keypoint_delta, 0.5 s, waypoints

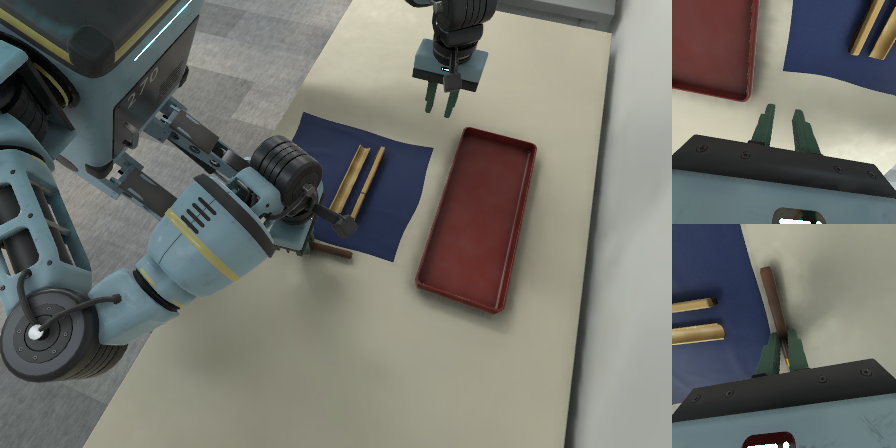R -74 627 311, 2 100 1, -29 1 -96, 12. L 175 576 566, 1 100 -1, -92 1 38, 26. Base. Camera 1440, -3 87 48, 100 4 0

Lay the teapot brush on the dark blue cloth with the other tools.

R507470509497500486500500511 L500500500
